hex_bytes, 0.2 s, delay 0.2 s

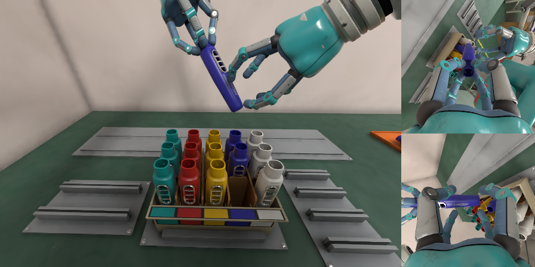R 90 77 270, -52 72 46, -12 47 -87, 59, tips 0 -36 123, 35 0 123, 0 36 123, -39 0 123. L 5 13 330, 49 74 -45, 87 -48 15, 16, tips 0 16 123, 15 0 123, 0 -14 122, -15 0 122. Base. Head 0 34. Camera 304, 0 56 83, 100 0 0

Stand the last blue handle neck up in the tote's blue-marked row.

9A07D66EB7639BE9EC89380080080080080080080080080080080080062A8E38CF9E68C9A2BFC5800800800800800800800800800800800800800800800800800
